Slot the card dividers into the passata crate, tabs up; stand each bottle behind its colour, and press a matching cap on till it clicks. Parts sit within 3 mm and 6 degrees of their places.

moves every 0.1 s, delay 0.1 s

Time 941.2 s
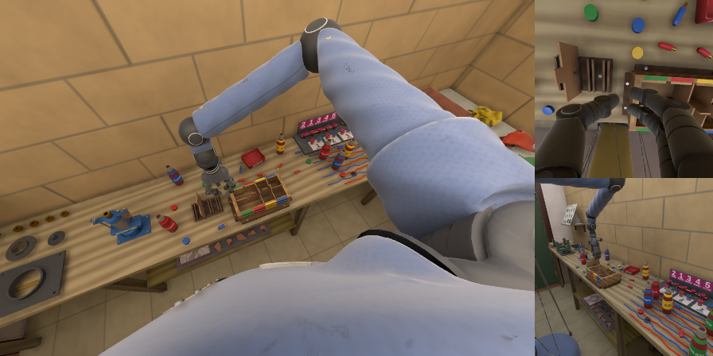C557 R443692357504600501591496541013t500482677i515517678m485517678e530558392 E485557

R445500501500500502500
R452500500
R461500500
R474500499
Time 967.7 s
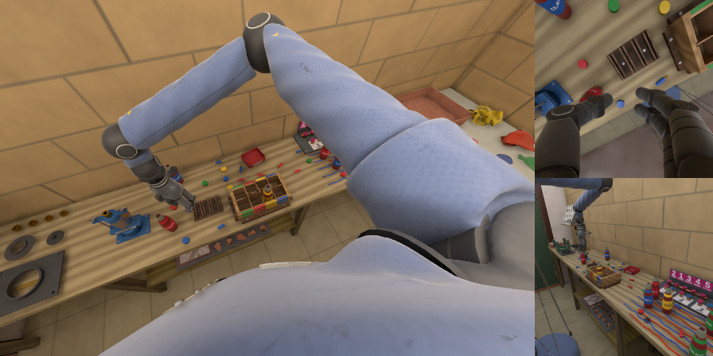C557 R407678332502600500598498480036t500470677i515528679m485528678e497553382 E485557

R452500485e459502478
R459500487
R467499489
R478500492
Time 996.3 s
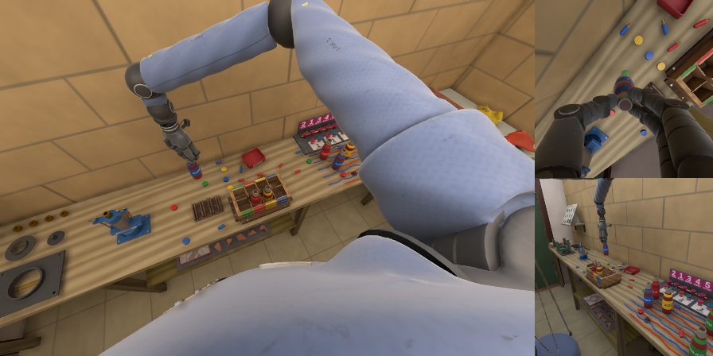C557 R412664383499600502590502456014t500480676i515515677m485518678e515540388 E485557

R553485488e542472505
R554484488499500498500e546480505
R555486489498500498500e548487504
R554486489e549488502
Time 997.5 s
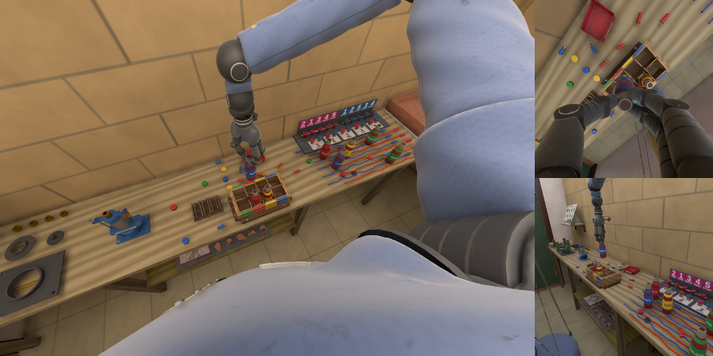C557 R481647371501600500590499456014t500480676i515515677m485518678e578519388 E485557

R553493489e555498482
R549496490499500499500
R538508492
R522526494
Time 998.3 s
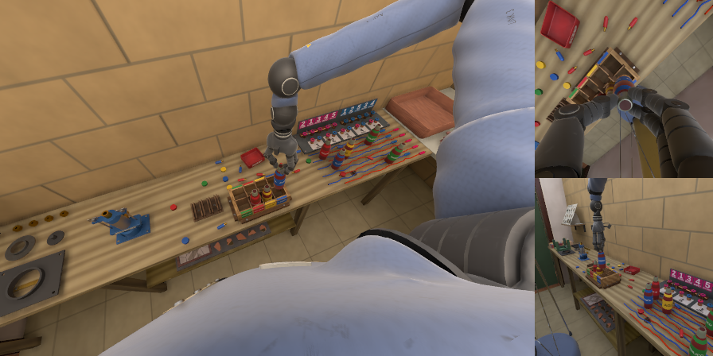C557 R510657367502600498590498456014t500480676i515515677m485518678e605527382 E485557

R500508498501500500500
R500502498
hold
hold
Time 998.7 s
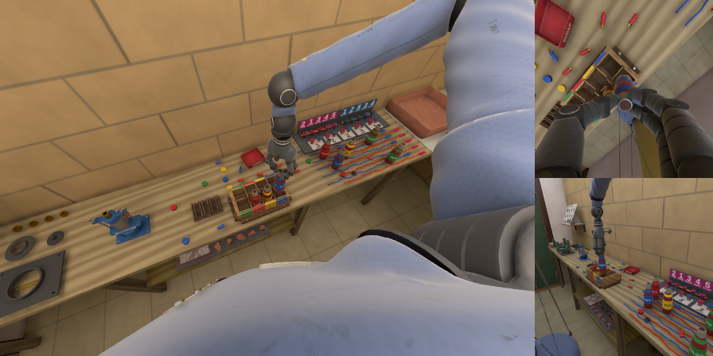C557 R511664366502600499590497456014t500480676i515515677m485518678e604531383 E485557

hold
hold
hold
hold
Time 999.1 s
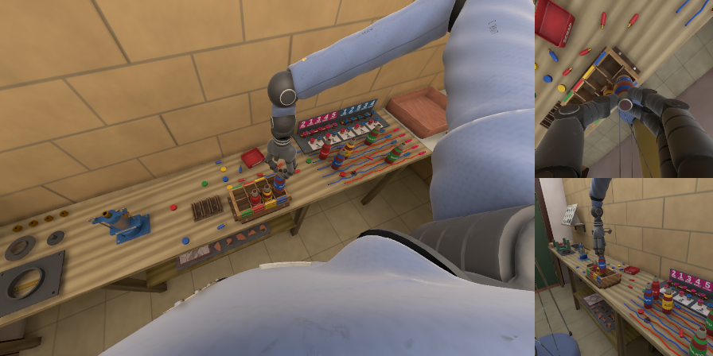C557 R510664366502600499590497456014t500480676i515515677m485518678e604531383 E485557

hold
R499497498
R498497498
hold
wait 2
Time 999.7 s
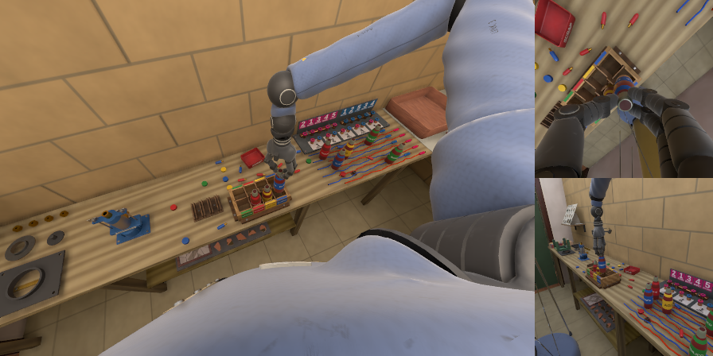C557 R510664366502600499590498456014t500480676i515515677m485518678e604531383 E485557

R499501500
R499504501
R499508501
R499511500t500518492i500488496m500483493
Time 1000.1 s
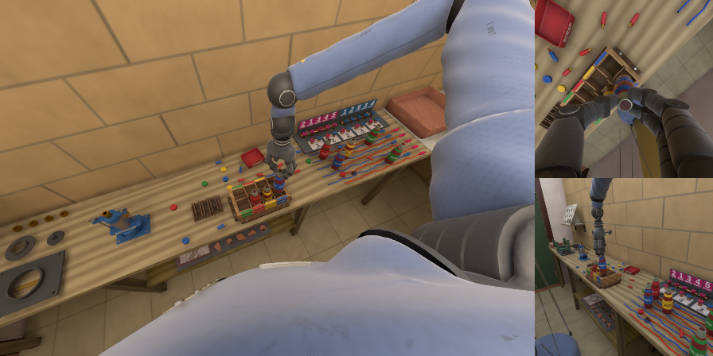C557 R510665367502600499590497456014t500480676i515515677m485518678e604531384 E485557

R499515499
R499519498
R499521498e498515502
R499522498e497515502
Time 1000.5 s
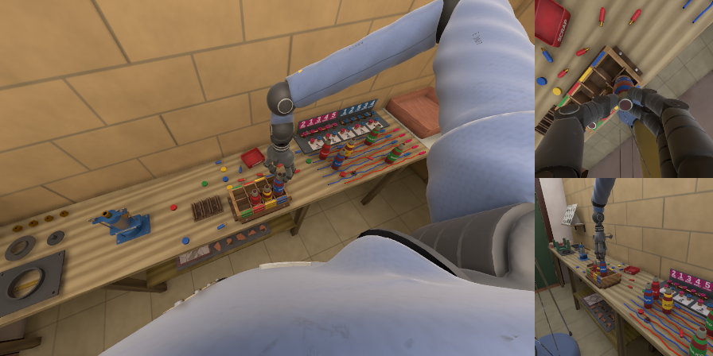C557 R510672367502600499590497456014t500481676i515515678m485518678e602537385 E485557

R499521499e500517501
R500521499e502517500
R500518499e502513500
R500514499
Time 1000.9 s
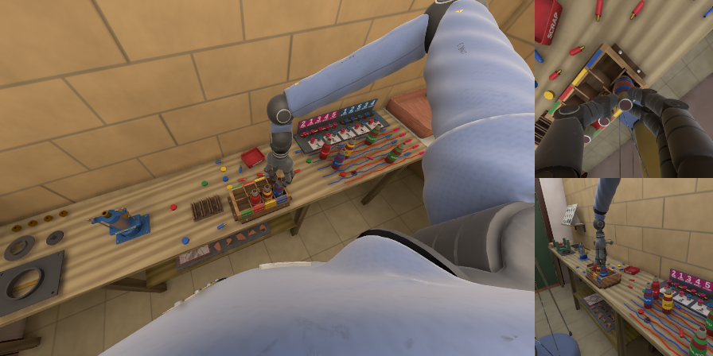C557 R510683367502600498590497456013t500481676i515515678m485518678e600542386 E485557

R499508498
R499506498
hold
R499500499
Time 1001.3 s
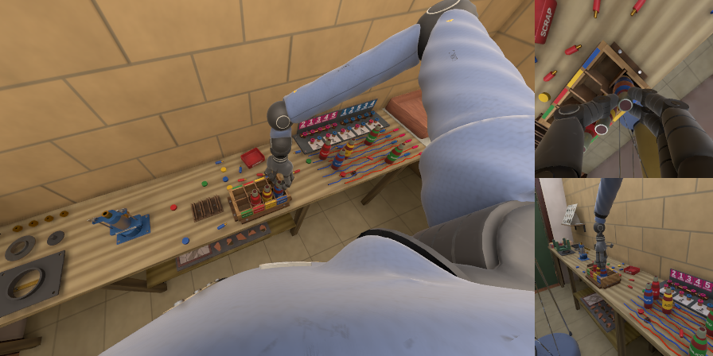C557 R510688367502600499590497456013t500481676i515515678m485518678e600547386 E485557

hold
hold
R499499499
R499498499
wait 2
R500499499t500509497i500494498m500491497
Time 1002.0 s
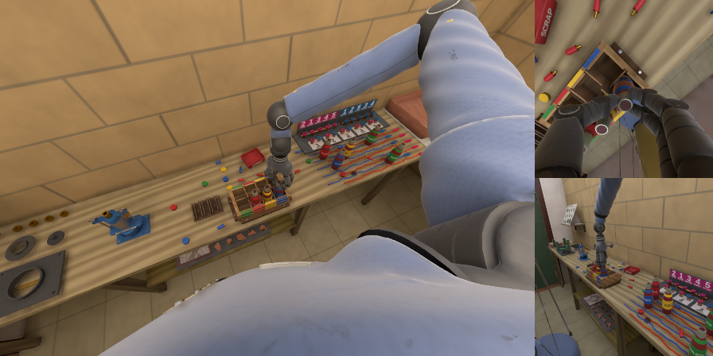C557 R510688367502600499590497456013t500481676i515515678m485518678e600547386 E485557

Rt500499500i500499500m500499500
Rt500498500i500501500m500501500
Rt500498500i500503500m500503500
Rt500497500i500504500m500504500
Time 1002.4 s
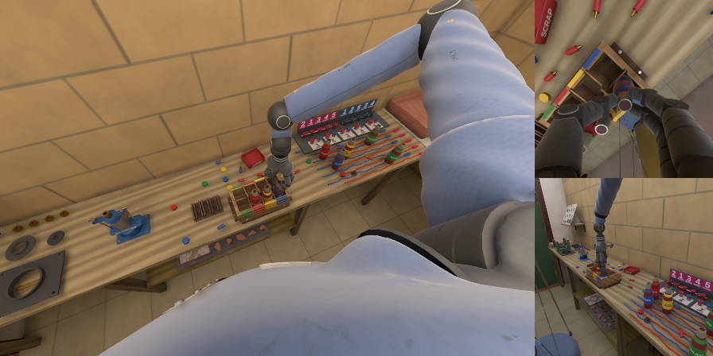C557 R510688367502600499590498456017t500478676i515516678m485518679e600547386 E485557

Rt500494500i500510500m500508500
R499499498t500493500i500509500
Rt500497500
Rm500501499
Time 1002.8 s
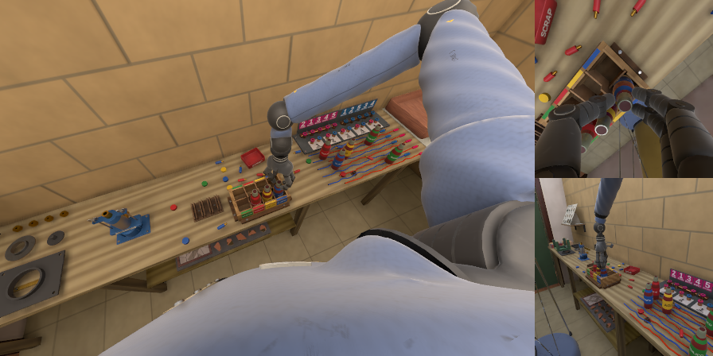C557 R510688367502600499590498456029t500473676i515524678m485525679e600547386 E485557

hold
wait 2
R499498498501500501500
R498498497501500502500
hold
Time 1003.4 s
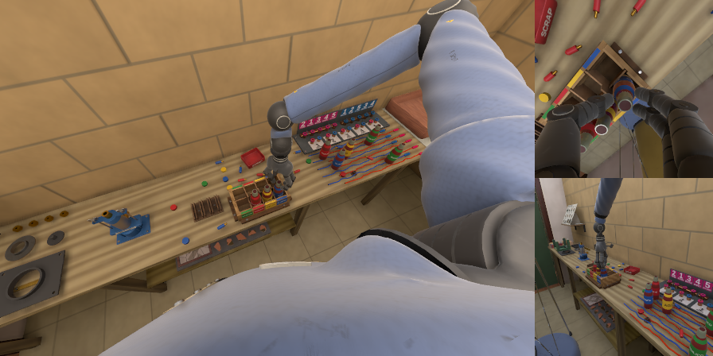C557 R510688367502600499590498456032t500472676i515527678m485526678e600547386 E485557

hold
hold
Rt500504500i500495500m500496500
hold
Rt500504500i500495500
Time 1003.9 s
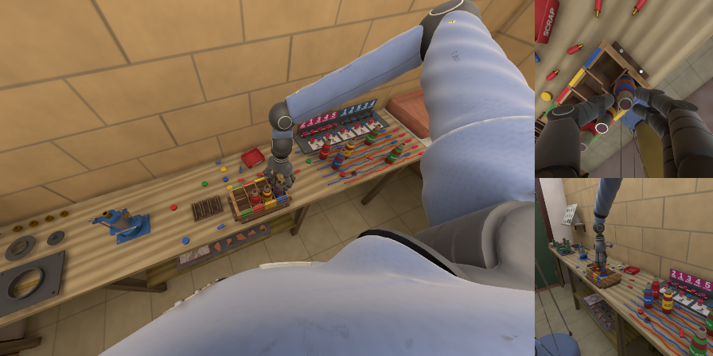C557 R510688367500600499590500456030t500473676i515526678m485526678e601547386 E485557

Rt500504500i500495500m500496500
Rt500504500i500495500m500496500
Rt500504500i500495500
Rt500499500i500498500m500496500
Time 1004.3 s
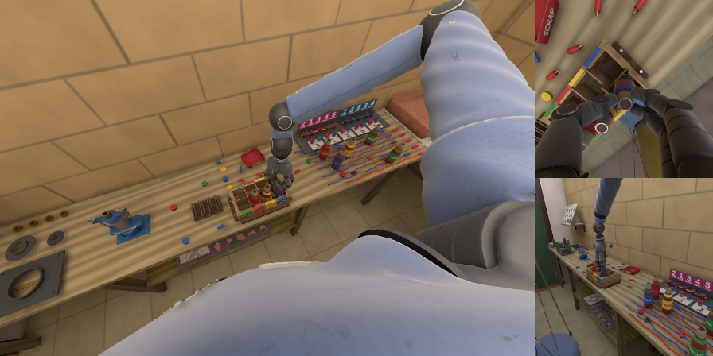C557 R510688367500600499590500456020t500478676i515520678m485521678e601547386 E485557

Ri500500499m500496500
hold
Rt500501500i500499500m500501500
Rt500506498i500495499m500498499
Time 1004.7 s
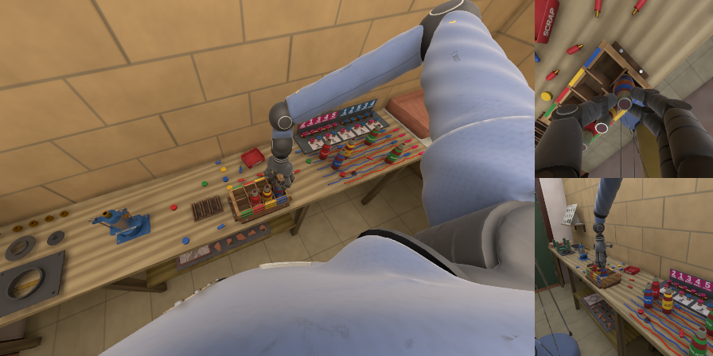C557 R510688367500600499590499456019t500477677i515519678m485517678e601547386 E485557

Rt500509497i500493498m500496498
Rt500507498i500494498
Rt500507498i500494498m500495498
Rt500508497i500493497m500494498
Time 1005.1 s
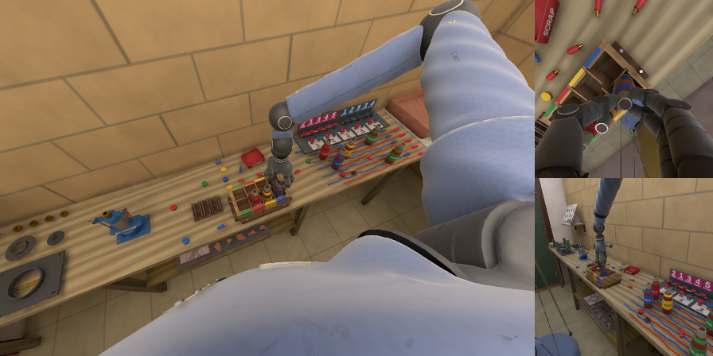C557 R510688367500600499590499456016t500479676i515518678m485517677e601547386 E485557

hold
Rt500509497i500492497
R499495499t500512495i500489496m500491497
R499489498t500514495m500490497
R499477498t500515494i500487496m500489496
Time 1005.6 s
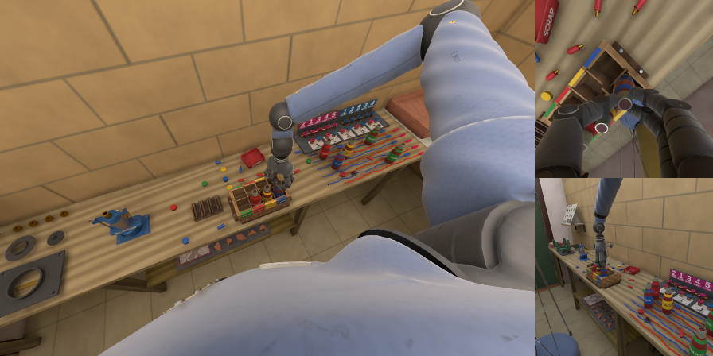C557 R510687367500600499590499456015t500480676i515517677m485517677e601547386 E485557

R499464498500500499500
R499455498t500516493i500486494m500488495e504468496
R499455497499499498500t500517493i500485494m500487495
R499463498
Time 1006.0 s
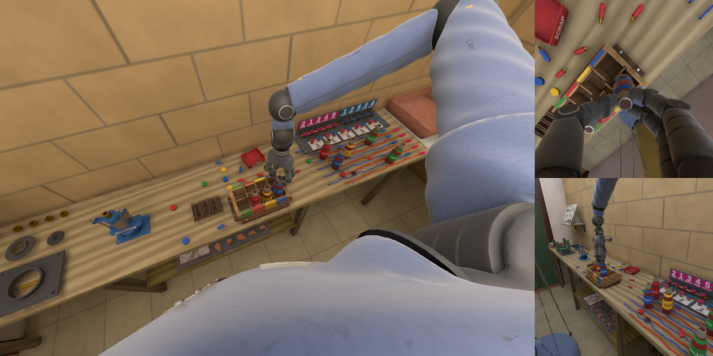C557 R510675366501600500590499456014t500480676i515517678m485516677e603538384 E485557

R499476498
R500487499
R500494499
hold
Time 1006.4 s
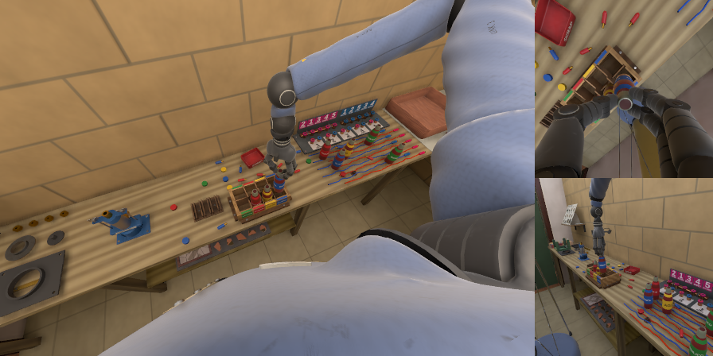C557 R510664366502600499590498456014t500480676i515517678m485516677e604531384 E485557

hold
hold
hold
R499501498
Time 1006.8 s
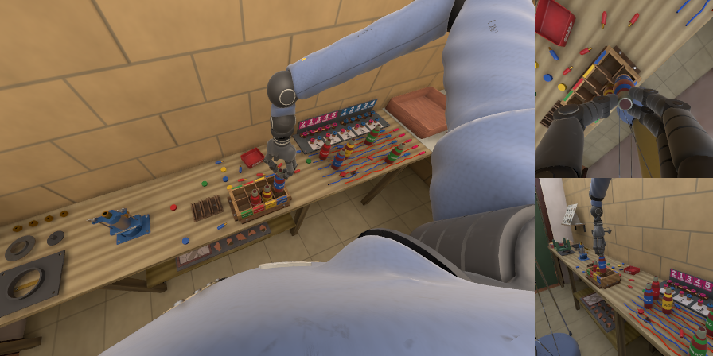C557 R510664366502600499590497456014t500480676i515517678m485516677e604531383 E485557

R499505498
R499508499
R499510499
R500515499
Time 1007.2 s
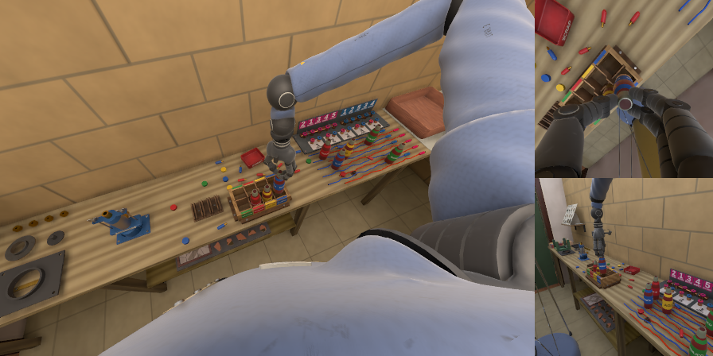C557 R510667366502600499590497457014t500480676i515517678m485516677e603532384 E485557

R500520499e498513502
R499522498
R499522498
R500521499
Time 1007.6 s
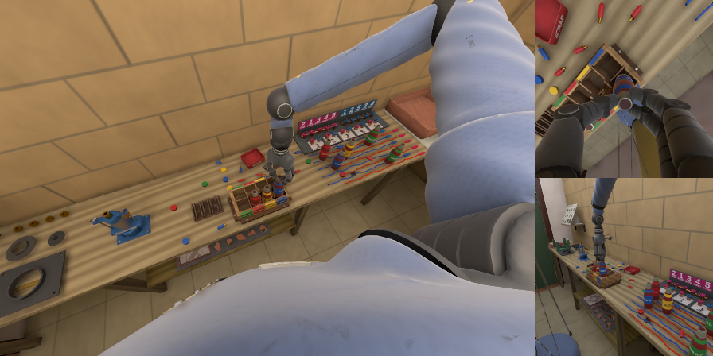C557 R510677366502600498590497457014t500480676i515517678m485516677e601538385 E485557

R500520499
R499518499
R499515498
R499509498
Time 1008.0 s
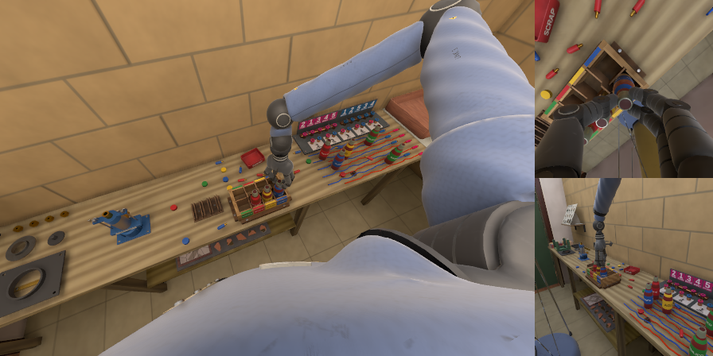C557 R510686366502600498590497457014t500480676i515517678m485516677e600546386 E485557

R500505498
hold
hold
R499499499
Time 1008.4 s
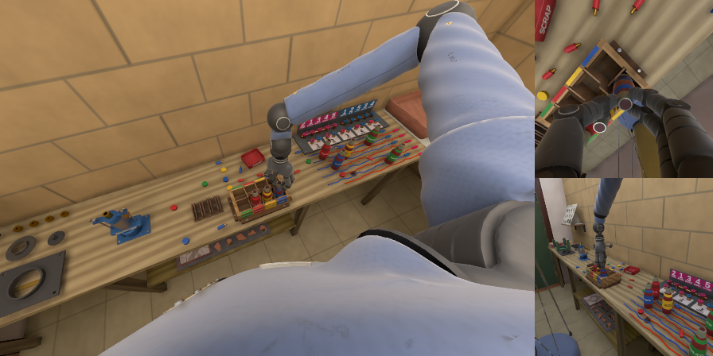C557 R510688366502600499590497457014t500480676i515517678m485516677e600548386 E485557

hold
R499500499t500513495i500488496m500491497
Rt500504499i500496499m500497499
Rt500499500i500501500m500501500
Rt500498500i500502500m500502500
Rt500497500i500503500m500503500
Rt500496500i500504500m500504500
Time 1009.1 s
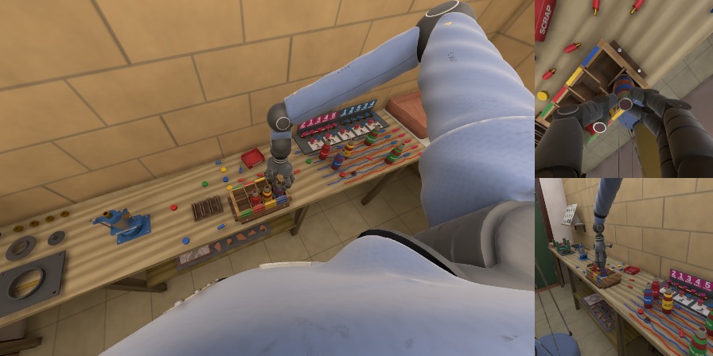C557 R510688366502600499590497457017t500479676i515519678m485518677e600548386 E485557

Rt500493500i500508500m500508500
Rt500496500i500506500m500508500
Rm500505500
Rm500502501
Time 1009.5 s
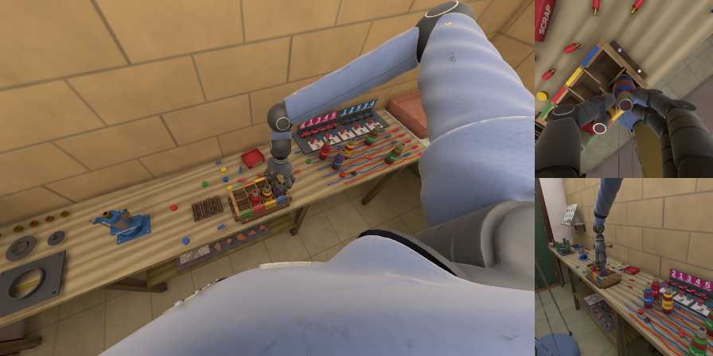C557 R510689366502600499590497457030t500472676i515525678m485524677e600548386 E485557

hold
hold
R499493499t500498501i500502500m500502500
R499486499
R500475500t500498500e506481497
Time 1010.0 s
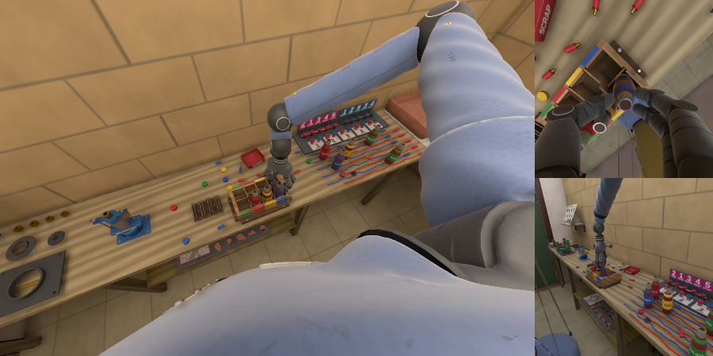C557 R510688366502600499590497457032t500472676i515527678m485527678e600548386 E485557

R503468501
R511472509
R520483519
R529495528500500500500
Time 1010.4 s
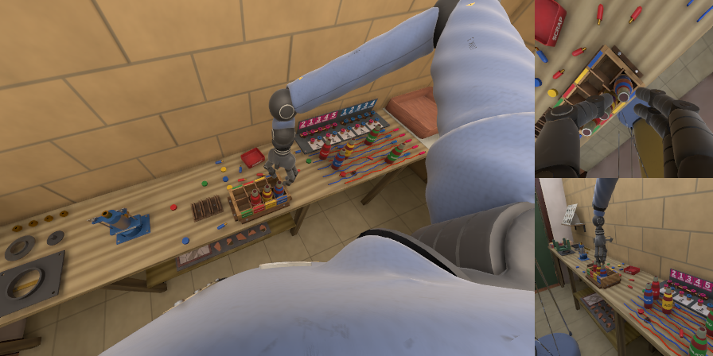C557 R512676368502600499590498456036t500470676i515528678m485528678e605539384 E485557

R535502534e537500482
R538504537e537500481
R537502537e533498482
R537500536501500500500e530500482
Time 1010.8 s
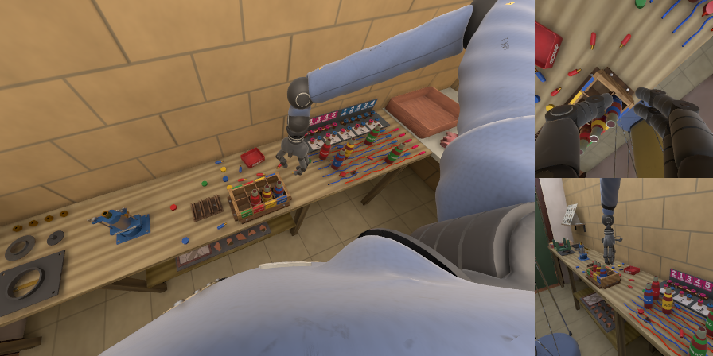C557 R526676383502600498590498457036t500470676i515528678m485528678e619537377 E485557

R537499537e531509481
R538500537e532517480
R539500536e528511482
R539500536501500500500e519505486
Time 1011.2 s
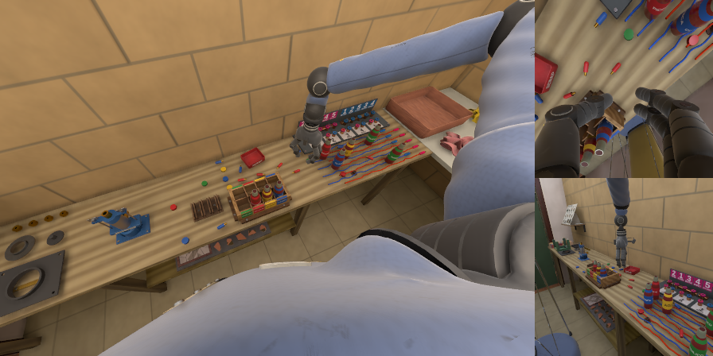C557 R542676399501600499590498457036t500470676i515528678m485528678e632540369 E485557

R537499537e516500488
R537500537501500500500e513502490
R537498537e509500493
R537500536e505502496
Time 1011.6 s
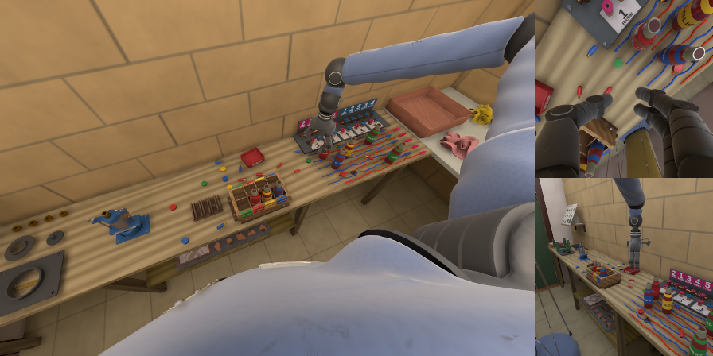C557 R558677416500600499590499457036t500470676i515528678m485528678e639541364 E485557

R536500534e504502497
R531500529
R524499524501500500500
R516499516
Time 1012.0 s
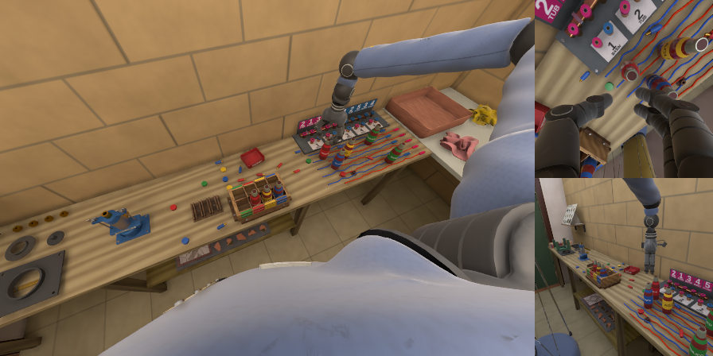C557 R573678431500600499590499457036t500470676i515528678m485528678e641541362 E485557

R509498509
hold
R500498499
hold
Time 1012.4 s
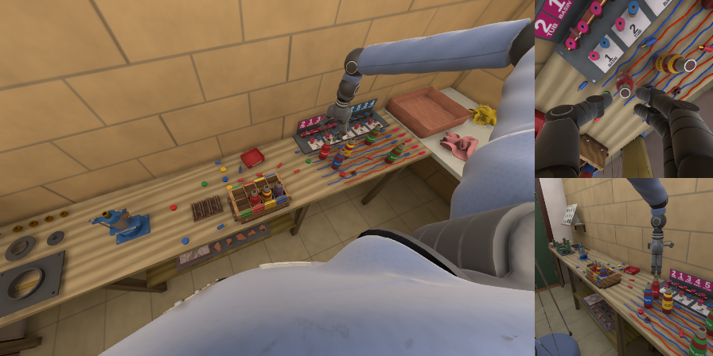C557 R578678436500600499590500457036t500470676i515528678m485528678e641542362 E485557

hold
hold
R499502499
R499507499
R499514499
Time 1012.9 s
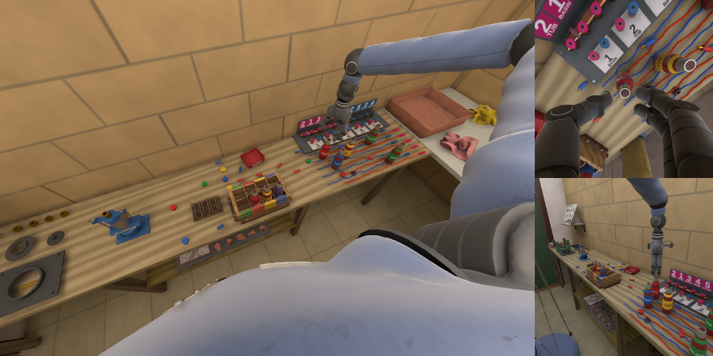C557 R578679436500600499590500457036t500470676i515528678m485528678e641542362 E485557

R499517499
R500517498
R500514498
R499510499
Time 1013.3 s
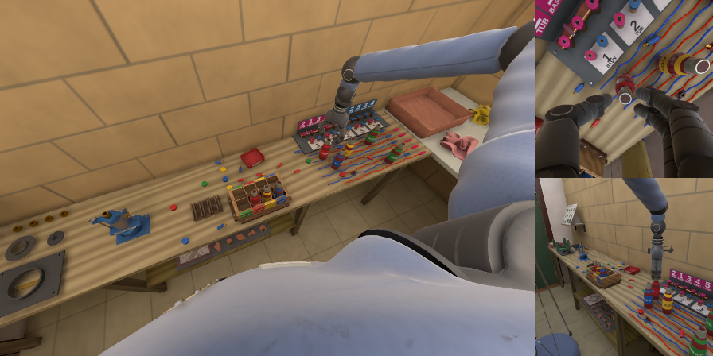C557 R578685436500600499590499457036t500470676i515528678m485528678e639545364 E485557

R499507499
hold
hold
R499498499
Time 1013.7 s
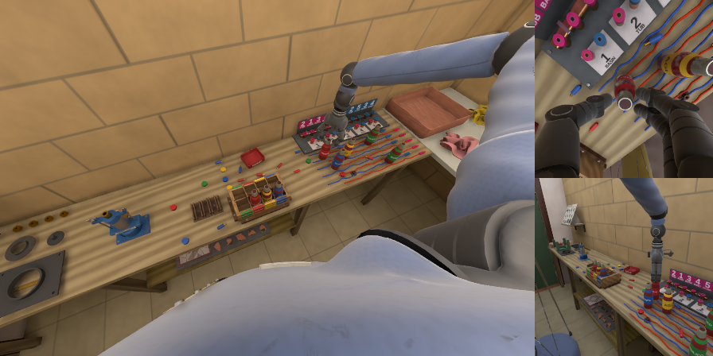C557 R578690436500600499590499457036t500470676i515528678m485528678e639547364 E485557

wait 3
Rt500504500i500495500m500495500
hold
Rt500504500i500495500m500495500
Rt500504500i500495500m500495500
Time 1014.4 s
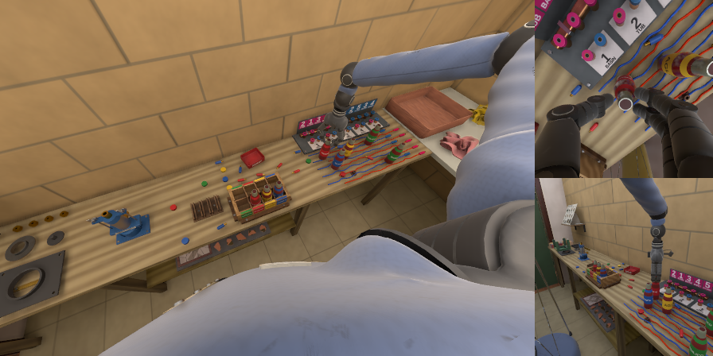C557 R578690436500600499590500457030t500473676i515525678m485525678e639547364 E485557

Rt500504500i500495500m500495500
Rt500504500i500495500m500495500
Rt500504500i500495500m500495500
Rt500504500i500499500m500495500
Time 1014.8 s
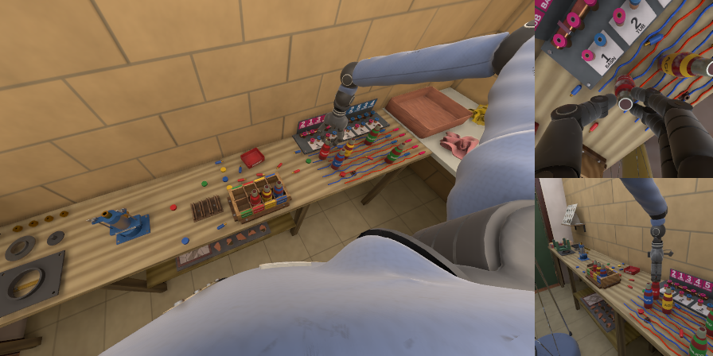C557 R578690436500600499590500457020t500477676i515520678m485520678e639547364 E485557

Rt500499500m500495500
Rt500503499i500496499m500497499
Rt500508497i500492497m500494497
Rm500496497
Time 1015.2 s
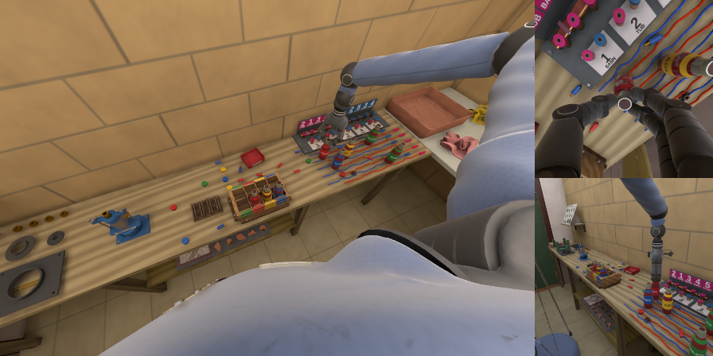C557 R578690436500600499590500457018t500478677i515519678m485517679e639547364 E485557

Rt500509497m500495498
Rt500509497i500493498m500494498
Rt500509497m500493498
hold
Rt500510496i500492497
R500495498t500514495i500489496m500490496
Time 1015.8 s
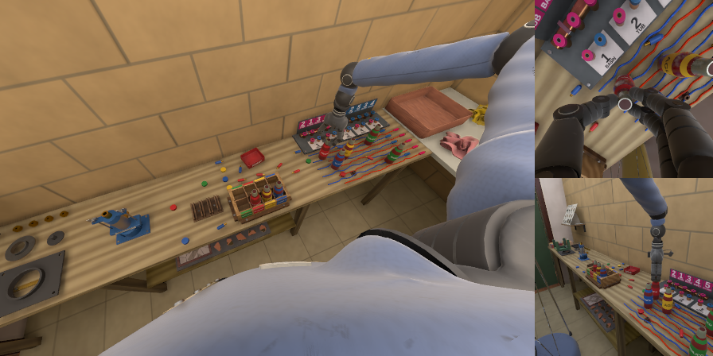C557 R578690436500600499590500457015t500479676i515517678m485517678e639547364 E485557

R500489498t500515494i500488496m500489496e500495500
R498477498t500516493i500487495m500488495e501488499
R497464498t500517492i500486494m500486494
R490459493500499500500t500518492i500485494
